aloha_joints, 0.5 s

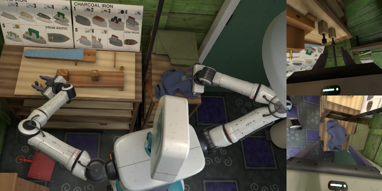R joints -4 129 18 133 -71 62 -21, 387 -301 272, 34 -6 -94, 90 -29 34, 128. L joints 96 50 -122 95 -152 75 -66, 626 463 137, 61 62 -50, -71 70 0, 54. Torso joints 370. Base. Camera -101 211 1425, 37 -20 -91, -26 -96 11
[1.679, 0.879, -2.138, 1.652, -2.648, 1.310, -1.153, 0.42, -0.068, 2.254, 0.317, 2.316, -1.237, 1.085, -0.365, 1.00, 0.370, 0.000, 0.000, 0.000]

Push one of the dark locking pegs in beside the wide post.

[1.618, 0.847, -2.143, 1.540, -2.671, 1.229, -1.138, 0.31, -0.067, 2.254, 0.316, 2.316, -1.237, 1.085, -0.365, 1.00, 0.370, 0.000, 0.000, 0.000]
